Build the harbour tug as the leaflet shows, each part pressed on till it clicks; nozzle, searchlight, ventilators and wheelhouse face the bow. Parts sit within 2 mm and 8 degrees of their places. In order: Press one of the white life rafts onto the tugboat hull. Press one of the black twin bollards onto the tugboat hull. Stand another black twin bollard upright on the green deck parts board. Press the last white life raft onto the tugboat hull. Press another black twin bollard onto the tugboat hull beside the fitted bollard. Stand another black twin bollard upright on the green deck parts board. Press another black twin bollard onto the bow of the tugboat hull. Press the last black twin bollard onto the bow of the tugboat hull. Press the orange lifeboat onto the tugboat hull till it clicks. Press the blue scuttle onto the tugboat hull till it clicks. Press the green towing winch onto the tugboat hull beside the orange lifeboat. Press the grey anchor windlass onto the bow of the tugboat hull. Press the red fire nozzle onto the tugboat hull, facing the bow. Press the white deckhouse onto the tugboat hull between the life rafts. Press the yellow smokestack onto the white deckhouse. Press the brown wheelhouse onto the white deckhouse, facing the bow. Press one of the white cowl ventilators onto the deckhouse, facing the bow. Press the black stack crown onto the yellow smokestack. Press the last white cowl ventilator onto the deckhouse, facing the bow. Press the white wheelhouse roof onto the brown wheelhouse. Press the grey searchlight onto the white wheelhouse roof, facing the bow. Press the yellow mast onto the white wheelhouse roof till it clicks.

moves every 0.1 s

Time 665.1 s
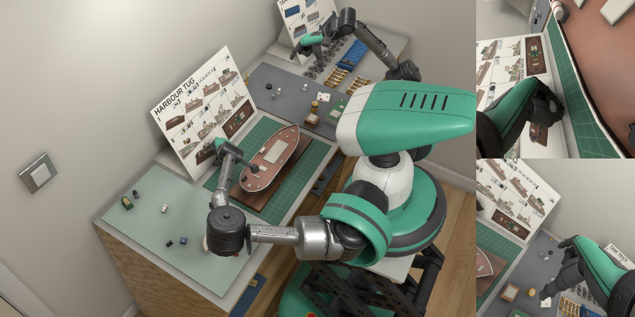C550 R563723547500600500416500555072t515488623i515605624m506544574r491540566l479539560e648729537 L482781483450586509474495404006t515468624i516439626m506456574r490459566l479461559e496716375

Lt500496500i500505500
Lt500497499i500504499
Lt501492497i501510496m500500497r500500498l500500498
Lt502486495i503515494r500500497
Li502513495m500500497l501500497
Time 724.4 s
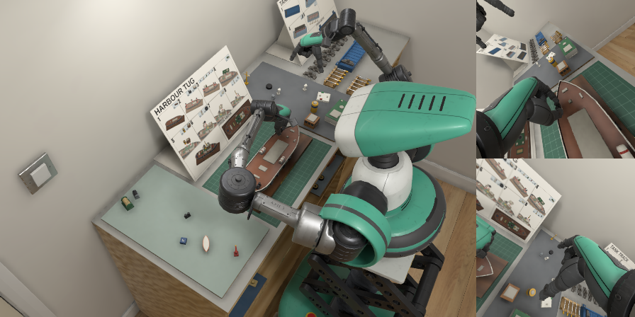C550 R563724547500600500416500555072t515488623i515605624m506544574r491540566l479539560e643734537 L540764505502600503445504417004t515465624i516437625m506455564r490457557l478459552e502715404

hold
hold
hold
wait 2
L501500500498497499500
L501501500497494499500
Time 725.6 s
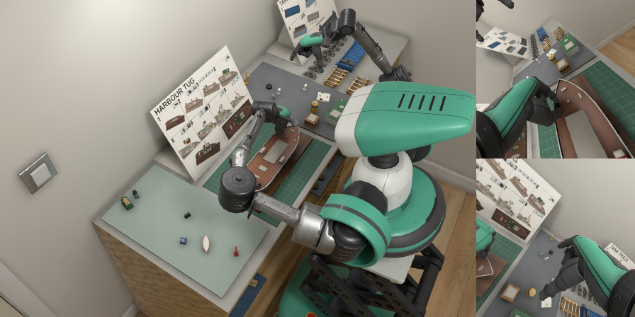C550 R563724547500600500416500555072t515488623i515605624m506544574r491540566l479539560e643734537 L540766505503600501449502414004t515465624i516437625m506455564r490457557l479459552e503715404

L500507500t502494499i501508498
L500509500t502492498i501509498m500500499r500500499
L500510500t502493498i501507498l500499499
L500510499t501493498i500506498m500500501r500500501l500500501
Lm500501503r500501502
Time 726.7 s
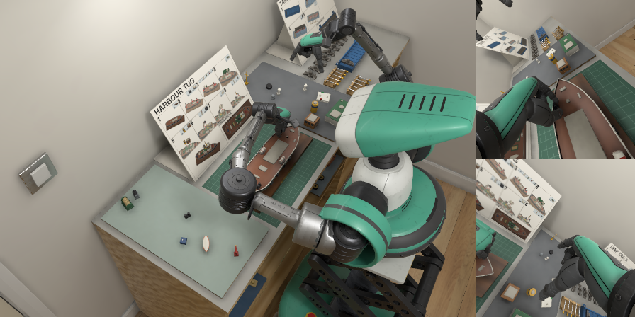C550 R563724547500600500416500555072t515488623i515605624m506544574r491540566l479539560e644735537 L540767505503600501449502414004t515465624i515437625m506456567r490459560l479460554e503715404

L499495500
L500493500
L500492500
L500493500t500493498i501508498e501493501
L500496500t500491498i501509498
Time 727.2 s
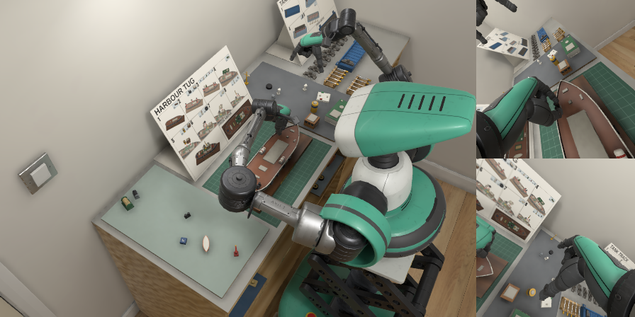C550 R563723547500600500416500555072t515488623i515605624m506544574r491540566l479539560e643735537 L540764505503600501449502414003t515465624i515437625m506456567r490459560l479460554e503714404

L500498500t501490497i502510497m500500499r500499499l500499499
Lt501489497i502511497m500499498r500499498
Lt501488496i502513496l500499498
hold
Lt502486495i502514495m500500498r500499498
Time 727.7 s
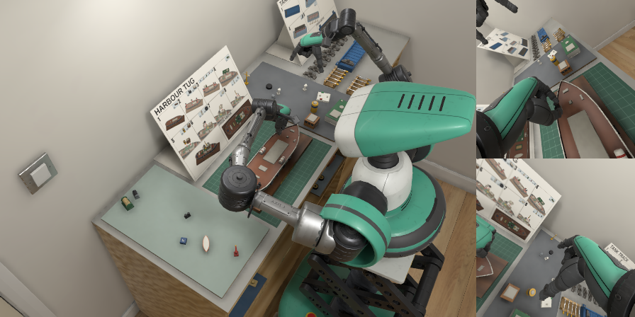C550 R563724547500600500416500555072t515488623i515605624m506544574r491540566l479539560e643735537 L540763505503600501449502414003t515464624i516438625m507455566r490458558l479459552e503713404

Lt501491497i501510497m500500498l500500499
Lt501495499i501506499
hold
hold
hold
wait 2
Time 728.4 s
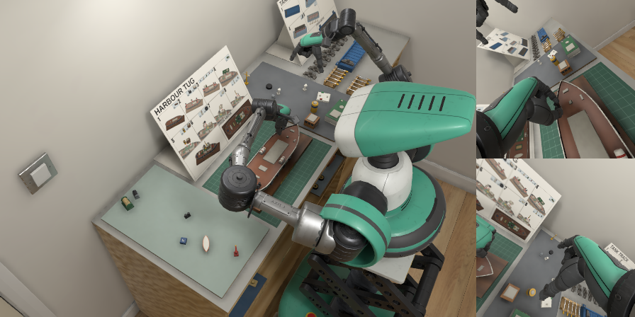C550 R563724547500600500416500555072t515488623i515605624m506544574r491540566l479539560e643735537 L540764505503600501449502414003t515465624i516438625m507455564r490457557l478459552e503713404

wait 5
L500502499498500498500
L500503499497500496500
L500505500498500496500
L500505500
L500505499
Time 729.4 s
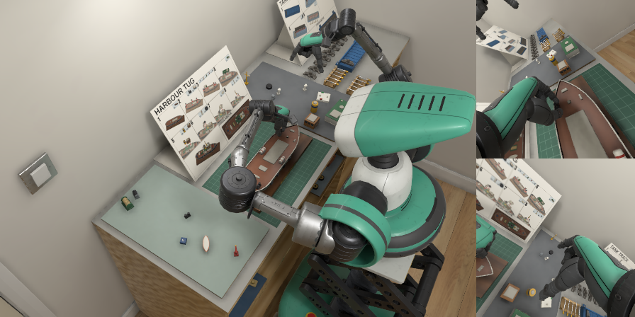C550 R563724547500600500416500555072t515488623i515605624m506544574r491540566l479539560e643735537 L540765505507600498449502414003t515465624i516438625m507455564r490457557l478459552e503715405

L500504499
L500505500
L500507500
L500509499t502492497i501507497
L500511499t501493498i500505498m500500501
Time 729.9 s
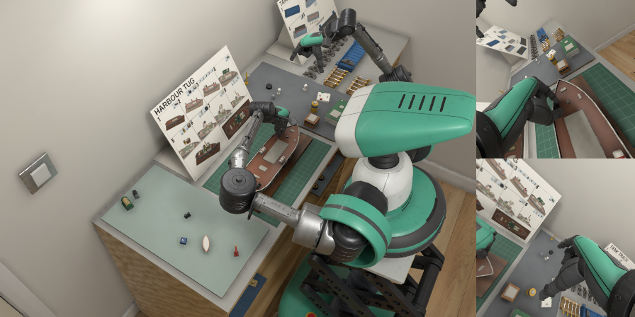C550 R563723547500600500416500555072t515488623i515605624m506544574r491540566l479539560e643735537 L540767505507600499449503414003t515465624i516438625m507455564r490457557l478459552e503716405

Lm500500502r500501501l500500501
Lt501494498r500501502l501501502
L500509500i501507499m500500503
Lt500494499r500501502l501501502
Lt500494499
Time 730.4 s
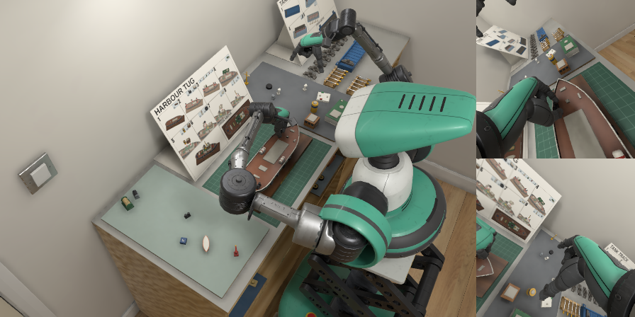C550 R563723547500600500416500555072t515488623i515605624m506544574r491540566l479539560e643735537 L540767505507600499449503414004t515465624i515436625m507456567r490458559l479460554e503717405

Li501508498m500500501
L500505500r500500501l500500501
L499500500
L499496500
L500493499
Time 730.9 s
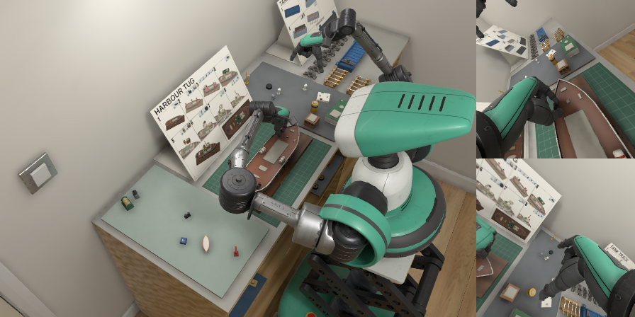C550 R563724547500600500416500555072t515488623i515605624m506544574r491540566l479539560e643735537 L540766505507600498449502414003t515464624i515437625m507456567r490459561l479460555e503716405

L500492499
L500493500t501493498i501508498
L500496500t501492497i501509497r499500499l500499499
Lt501490497i501510497m500500499
L500499500t501489497i502511497r500499498l500499498
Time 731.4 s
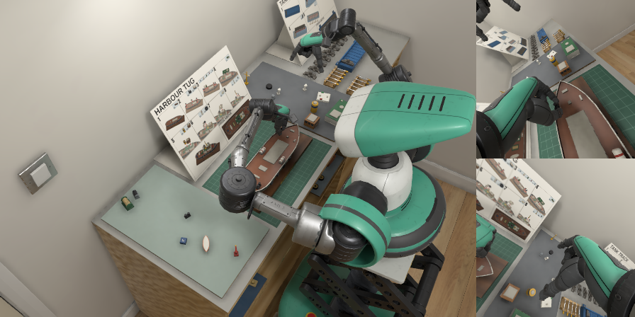C550 R563724547500600500416500555072t515488623i515605624m506544574r491540566l479539560e643735537 L540764505507600498449502414003t515464624i515438625m507456567r490459560l478459554e503715405

hold
Lt501488496i502512496m500500498r500499498l500500498
Lt501492497i501509497m500500497r500499498l500499498
L500496499t501495498i501506498
L499489499t500499500r500500499
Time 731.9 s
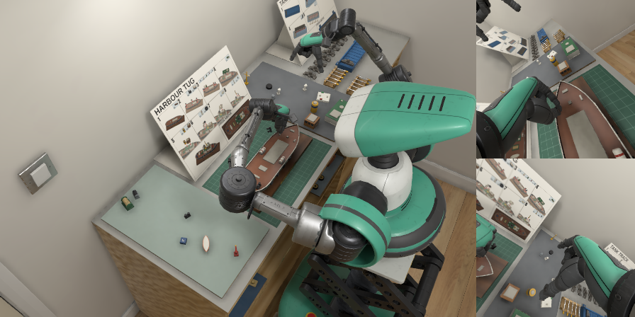C550 R563724547500600500416500555072t515488623i515605624m506544574r491540566l479539560e643735537 L540763505507600498449502414000t516458622i517445623m507456564r490457557l478458552e503715405

L493486493t500499500i500501500m500499500e497492492
L488489486t499504502i499495502m499501511r500503509l501503508e495492487
L491495488t499501502i499497502e495499488
L496498495500501500500i499498502e498501495
Lt500497501i500502501m500499502
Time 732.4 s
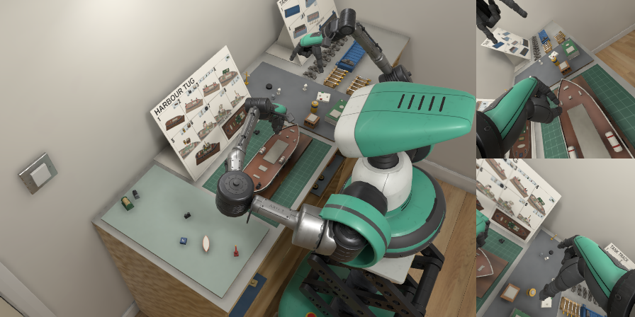C550 R563724547500600500416500555072t515488623i515605624m506544574r491540566l479539560e643735537 L537759501507600498449502414000t515460624i516441625m506457574r490460565l479461559e501713400

Lt500496500i500504500
Lt500497500i500505500
Li501505500
Li501505500
Lt501496498i501505498
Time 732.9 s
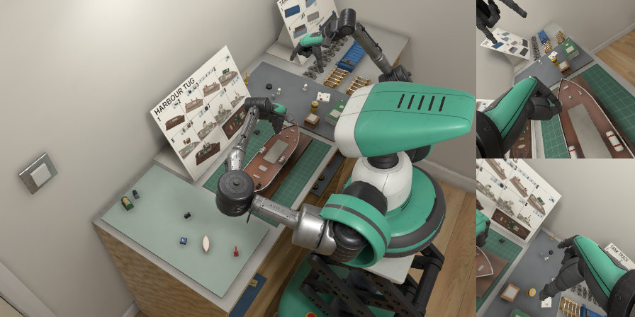C550 R563724547500600500416500555072t515488623i515605624m506544574r491540566l479539560e643735537 L537759501507600498449502414000t515458625i516445626m506456574r490460566l479461559e501713400

Lt501489496i501511496m500500498r500499498l500499498
Lt501494498i501505498m500500497r500500497l501500497
Lm500500497r500500497l501500497
Lm500500497r500500497l500500498
Lm500500497
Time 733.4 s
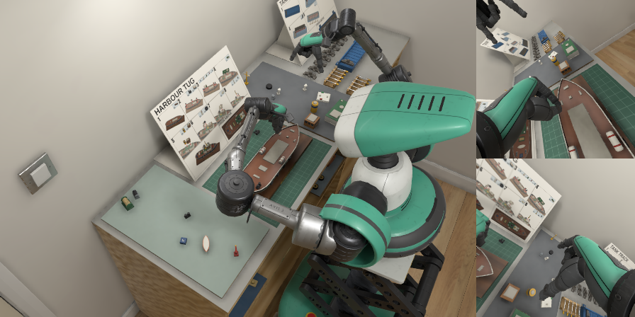C550 R563724547500600500416500555072t515488623i515605624m506544574r491540566l479539560e643735537 L537759501507600498449502414000t515457624i517446626m506456570r490460562l479461556e501713400

Lr500499498l500499499
Lt500495498i500504498
hold
Li500504499
Lt501496498i501504499
hold
hold
hold
Lt500496499
hold
hold
hold
Li500503499
hold
hold
Li501503499
hold
hold
Lt500497499
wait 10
L497495503i500502499
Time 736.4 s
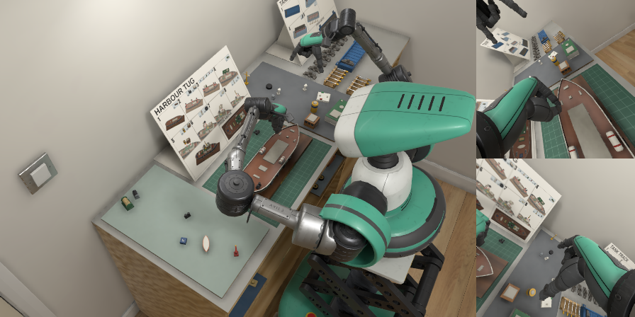C550 R563724547500600500416500555072t515488623i515605624m506544574r491540566l479539560e643735537 L537759501507600498449502414000t515458624i517446626m506456568r490459561l479460555e501713400

L493491508t500503500i499497500m500500501r500500501l500500501
L486492517498501498500t500513500i499489501m500500504r500501503l500500502
L480497524497503497500t500519500i498484500m500500505r500501505l500500503
L479503524496503496500m500501504l500500502
L483505520497502497500i499492500m500500502l500500502
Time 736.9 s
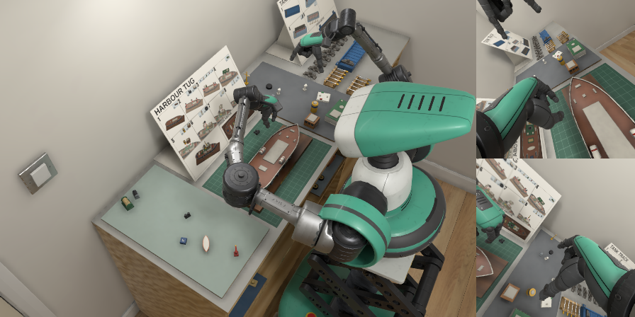C550 R563724547500600500416500555072t515488623i515605624m506544574r491540566l479539560e643735537 L530757509511599494446501416015t515474624i515432626m506456573r490460565l479460558e505716410

L491504511498501498500t500503500
L497501504l500501501
Lt500499500
hold
hold
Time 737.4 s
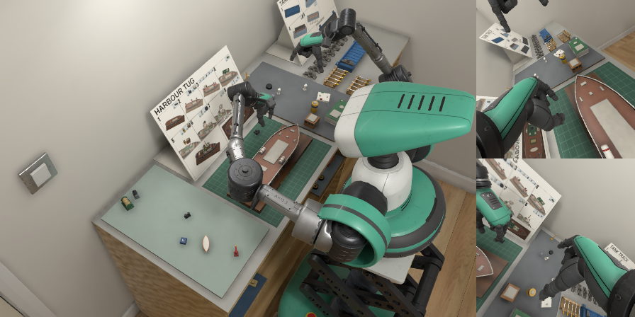C550 R563724547500600500416500555072t515488623i515605624m506544574r491540566l479539560e643735537 L527758512513599492445500416018t515476624i515429626m506456574r490460566l478461559e508717414

R500502500 L500499500
R500506500e499506501 L500498499e498499499
R499510500e498511502 Le496502500
R499515501e497515503 L500499500e494507500
R499516501e498517504 Le493510501
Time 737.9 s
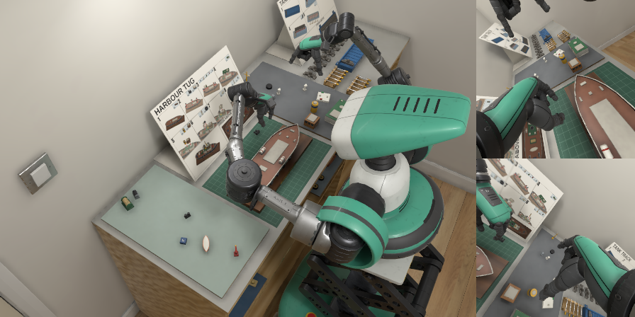C550 R563728547500600500417500555072t515488623i515605624m506544574r491540566l479539560e643739538 L527758512513599492445500416018t515476624i515429626m506456574r490460566l478461559e506718414

R500519500e497520504 L500498500e492512501
R500520499e497521504 Le492513501
R501520500500500499500e497521504 Le492513502
R501519500e497520505 Le493514503
R501517500e498519504 L500500500e493513503
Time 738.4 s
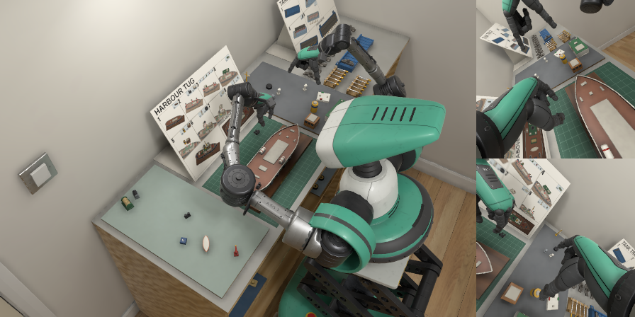C550 R563738547501600500416501555072t515488623i515605624m506544574r491540566l479539560e642749540 L527757512513599492446501416018t515476624i515429626m506456574r490460566l478461559e502725415

R501514499e500517503 Le494512503
R501510499500500501500e501512502 Le496510503
R501507499e502508501 L501500500e497507502
R501503499e503503501 Le499503501
R501500499
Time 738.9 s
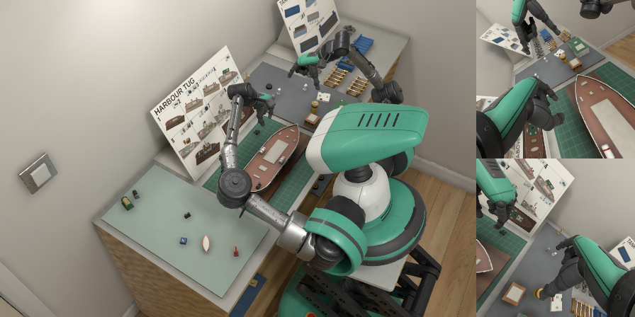C550 R563743547500600500416500555072t515488623i515605624m506544574r491540566l479539560e642755541 L527758512513599492446500416018t515476624i515429626m506456574r490460566l478461559e500730416

L500500499
L500500499
hold
hold
L492507510498502498500
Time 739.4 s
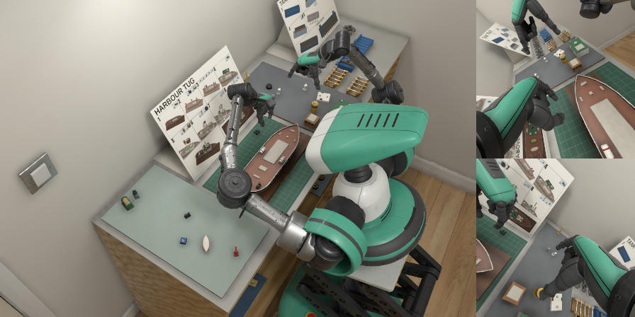C550 R563743547500600500417500555072t515488623i515605624m506544574r491540566l479539560e643755541 L527758512513599492445500416018t515476624i515429626m506456574r490460566l478461559e500730416

L484515520496504496500
L481524524495504495500
L482528522495504495500
L486530518496504496500
L492528511497503497500
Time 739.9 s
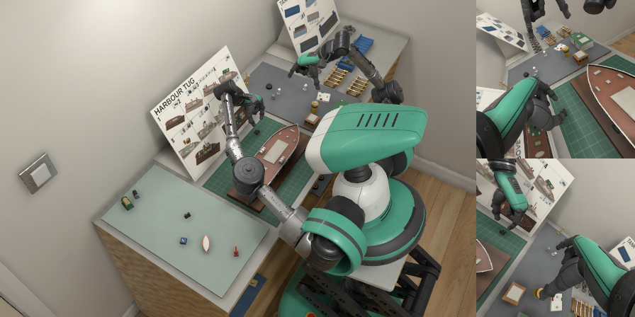C550 R563743547500600500417500555072t515488623i515605624m506544574r491540566l479539560e643755541 L519769522520597484440499420018t515476624i515429626m506456574r490460566l478461559e513737433

L496522505
L498512501499500500500
L499503500500500500500
hold
hold
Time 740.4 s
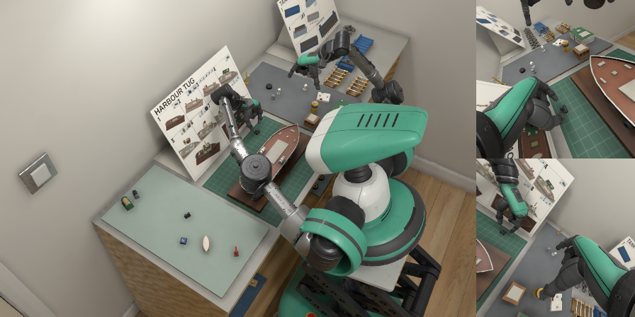C550 R563743547500600500417500555072t515488623i515605624m506544574r491540566l479539560e643755541 L518774523522596482439499421018t515476624i515429626m506456574r490460566l478461559e517739436

hold
hold
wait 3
L501505499500498500500
L503511498500496500500
L503514498
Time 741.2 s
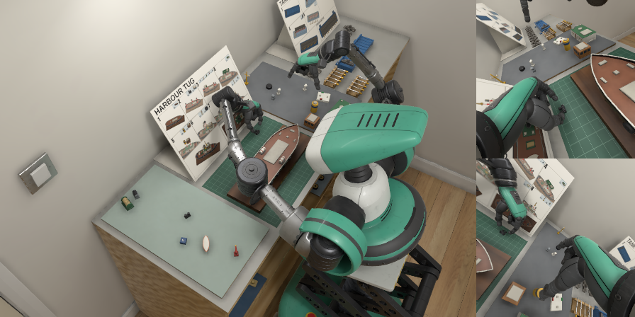C550 R563743547500600500417500555072t515488623i515605624m506544574r491540566l479539560e643755541 L519777523522596483441499419018t515476624i515429626m506456574r490460566l478461559e514741434

L503513498500498500500
L503512498
L504511497
L502507498
L501504499
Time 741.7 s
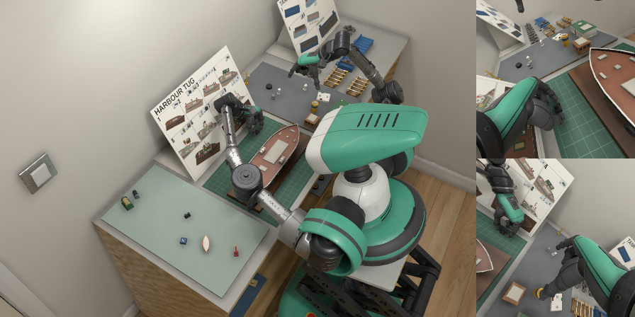C550 R563743547500600500417500555072t515488623i515605624m506544574r491540566l479539560e643755541 L520782522522596483442499418018t515476624i515429626m506456574r490460566l478461559e510744431

Li500501500
hold
R500500500 Li500501500
Li500502499
Li500503500
Lt500496500i500504500
L500504499
Li500506500e500498500
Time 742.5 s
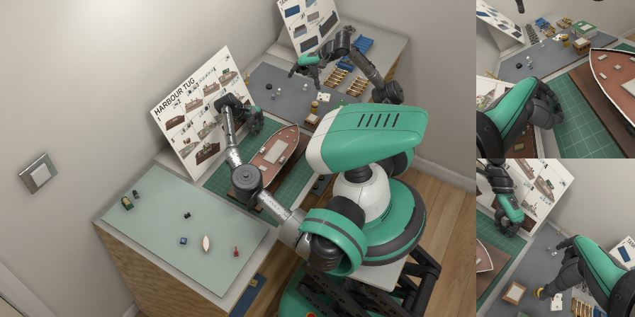C550 R563743547500600500417500555072t515488623i515605624m506544574r491540566l479539560e643755541 L520782522523596484442500418014t515472624i515430626m506456574r490460566l478461559e510744431

Lt500497501
Li501507500
Lt500497500i501509499
Lt500495500i501510499
Lt500494500i501511499
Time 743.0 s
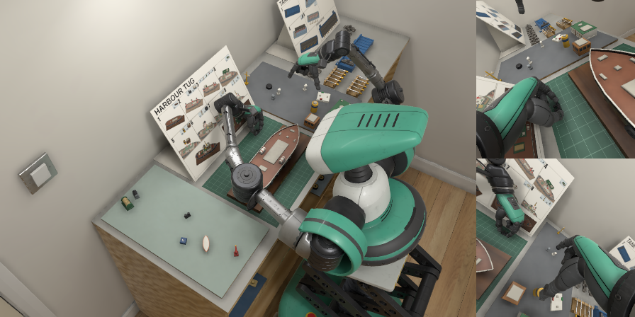C550 R563743547500600500417500555072t515488623i515605624m506544574r491540566l479539560e643755541 L521782522523596484442500418008t515468625i515434627m506456574r490460566l478461559e510743431

Li501510499
Lt500498499i501508498
Lt501493497i502513496m500500499r500500499l501500499
Lt501488495i503518494m500500497r500500497l501500497
Lt501485495i503519494
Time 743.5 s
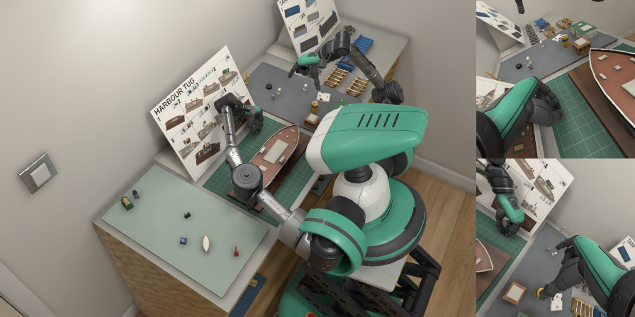C550 R563743547500600500417500555072t515488623i515605624m506544574r491540566l479539560e643755541 L521782522523596484442500418005t515467624i515437626m506456572r490460564l479461557e510744431

Li503518494m500500497r500500497
Lm500500497r500500497l501500498
Lm500500497l501499498
Lm500500497r500500497l500499498
Lt502486495m500500497r500500497l500500498
hold
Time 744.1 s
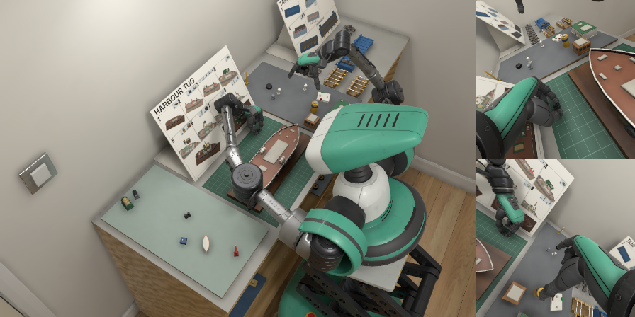C550 R563743547500600500417500555072t515488623i515605624m506544574r491540566l479539560e643755541 L521782522523596484442500418005t515466624i515437626m507456567r491460560l479460554e510744431

Lm500500497r499499498l500500498
hold
Lt502486496m500500497r499499498l500499499
hold
hold
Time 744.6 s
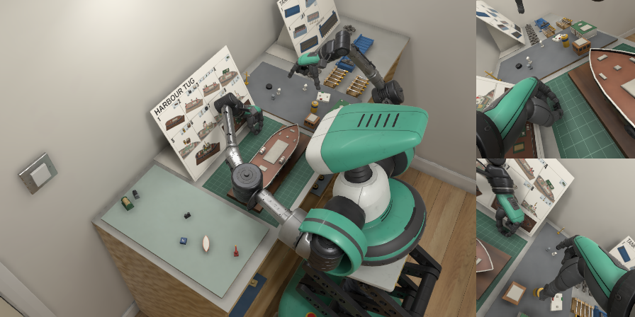C550 R563743547500600500417500555072t515488623i515605624m506544574r491540566l479539560e643755541 L521782522523596484442500418005t515466624i515437626m507456563r490459557l479459552e510744431

L499496498m500499499r500498499l500499499
L498488498
L495480494501501501500t501488497i502515496
L490479486503502502500t501492498i501510497
L479482473508504504500t501493498i501508498m500500501
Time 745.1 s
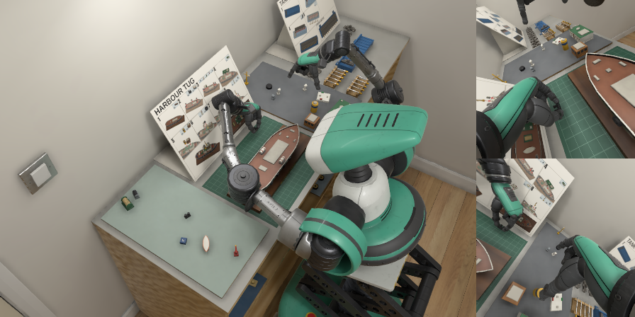C550 R563743547500600500416500555072t515488623i515605624m506544574r491540566l479539560e643755541 L517775518520597486441500419007t515468625i515438626m507455562r490458556l478458551e507741428

L470485462514506506500t501492498m500500502r500500501l500500501e462498448
L465489454517508508500t501490497i501509497e462502437
L465491452518510509500t502489497i502511497e469506436
L465494453519510510500t502487496i502512496m500500499r500499499l501500500e477511438
L466496454519510511500t501486496i502514496e484512438
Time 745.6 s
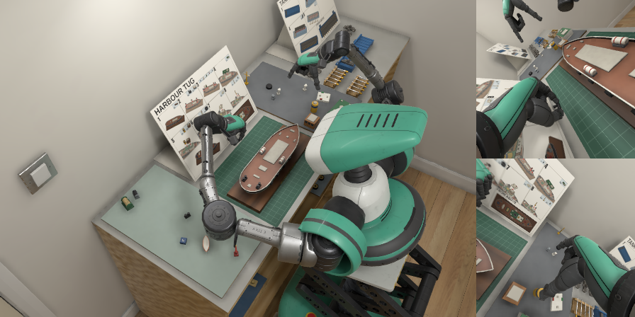C550 R563743547500600500416500555072t515488623i515605624m506544574r491540566l479539560e643755541 L501771499506599511430512430006t516468624i515437626m507455564r490457557l478458552e491743398

L467498455518509512500t501485495i502515495l500500499e490513441
L468501456517509512500t501484495i502516495e495515444
L467501457517509513500e500515446
L466501457518508513500t502485495i503516495e504514447
L467503456518507514500e508513448
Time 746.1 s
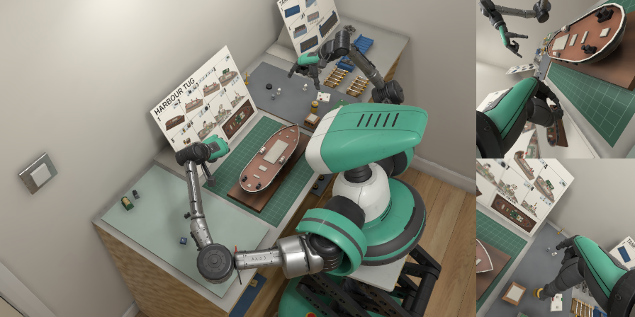C550 R563743547500600500416500555072t515488623i515605624m506544574r491540566l479539560e643754541 L482770475486588546416514448006t516467624i515437626m507455563r490457556l478458551e489750369

L467504456517507514500e512513450
L465505455516507515500e515510453
L464507455516506515500e517508457
L465509456515505514500e518506461
L467510459513504513500e517503468
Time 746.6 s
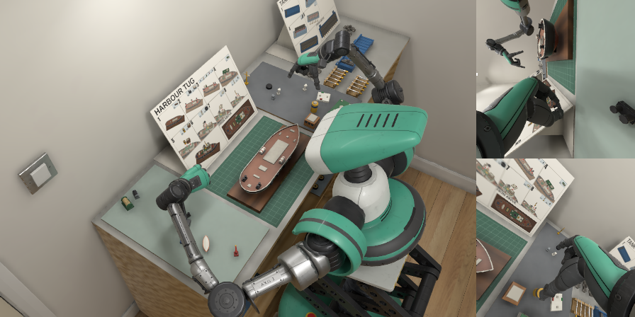C550 R563743547500600500417500555072t515488623i515605624m506544574r491540566l479539560e643755541 L464772453472565570409505460006t516467624i516437626m507455563r490457556l478458551e497754345

L474512467510503510500
L482512478507502507500t501488497i501514496
L491514489t501489497i501513496
L496514496t501493498i501508498
L500509500m500500501r500500501l501500501
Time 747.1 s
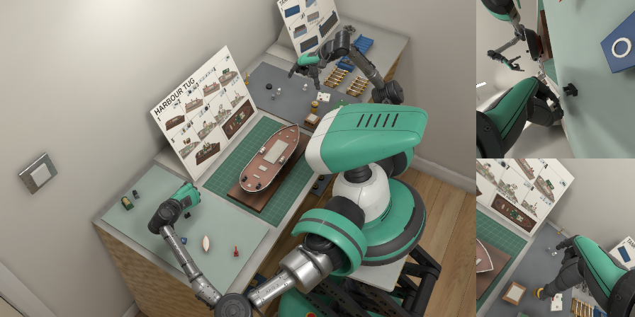C550 R563743547500600500417500555072t515488623i515605624m506544574r491540566l479539560e643755541 L458779445469557576408500462007t516468624i515437626m507455563r490457556l478458551e501756338

L501504500r500501501
Lm500500502
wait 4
L500499500
hold
hold
L500501500
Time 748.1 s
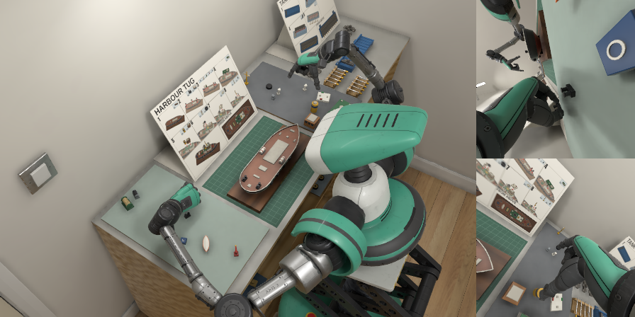C550 R563743547500600500417500555072t515488623i515605624m506544574r491540566l479539560e643755541 L458779445469557576408500462007t516468624i516437626m507455565r490458557l478458552e501756338

L500502500
L500503500
hold
L500502500
hold
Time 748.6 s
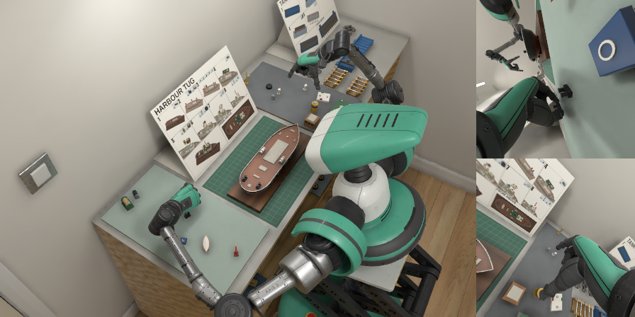C550 R563743547500600500417500555072t515488623i515605624m506544574r491540566l479539560e643755541 L458780445469557576408500462007t516468624i516437626m507455565r490458557l478458552e501756338

L501501500
hold
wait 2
Lt500495499i500504499
Lt500499500i500501500
Lt500501500i500499500
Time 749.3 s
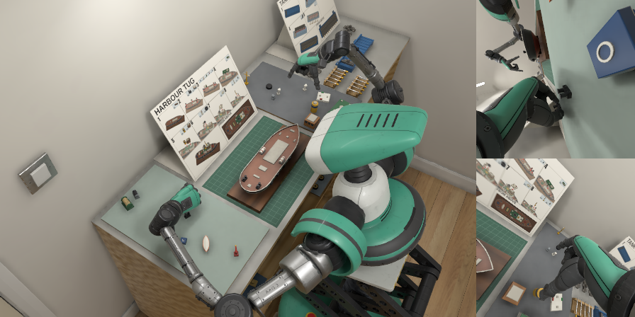C550 R563743547500600500417500555072t515488623i515605624m506544574r491540566l479539560e643755541 L458780445469557576408500462008t516468625i515436626m507455565r490458557l478458552e501757338

Lt500502500i500499500
Lt500502500i500498500
L500500500t500503500i500497500
Lt500507500i500493499m500500502r500500502l500501502
Lm500499504l500502503
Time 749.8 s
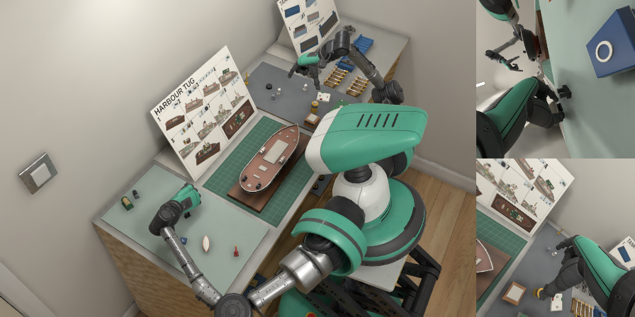C550 R563743547500600500417500555072t515488623i515605624m506544574r491540566l479539560e643755541 L458780445469557576408500462014t516473625i516433626m507455565r490458557l478459552e501757338

Lm500501506r500502506l500501502
Li500499500m499501506r500501504l501502503
Lr500500504l501502503
Lr500500502
Lm500500502r500500502l500500502
Lr500500502
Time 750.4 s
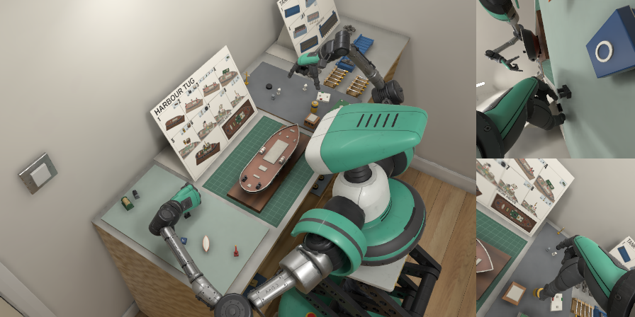C550 R563743547500600500417500555072t515488623i515605624m506544574r491540566l479539560e643755541 L458780445469557576408500462020t516477625i516428626m506456574r490459565l479462558e501757338

Lr500500502l500500501
Lt499500500r500501501l500500501
Lr500501501
Ll500499501
L500499498
L501498497
L502496495
L504494492
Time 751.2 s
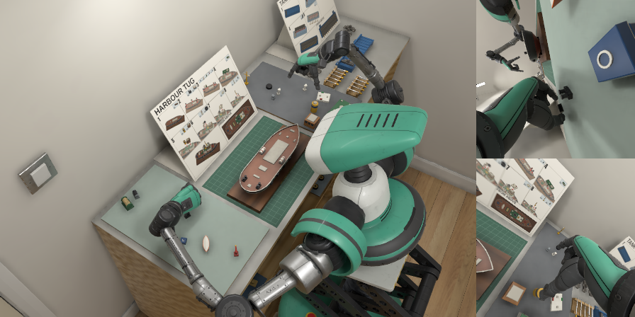C550 R563743547500600500417500555072t515488623i515605624m506544574r491540566l479539560e643755541 L458779444469557576408500462020t515477625i516428626m506456574r490460566l478461559e502756337

L504492489
L505491488
L504489491499500500500
L501485499496500499500
L498484507490500496500
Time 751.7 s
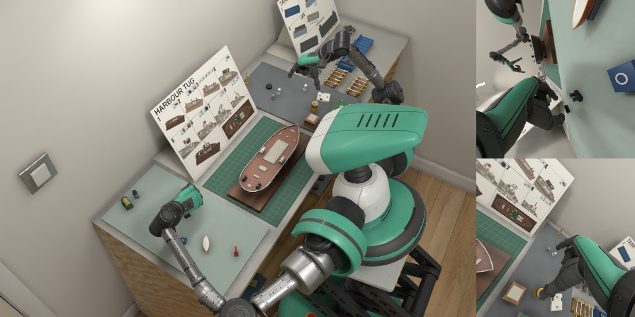C550 R563743547500600500417500555072t515488623i515605624m506544574r491540566l479539560e643755541 L460774441469560574408500462020t515477625i516428626m506456574r490460566l478461559e504754334

L497487512482500492500
L496490514476500490500
L496492515474500490500e475488548
L496494515473500490500
L496494515473499490500
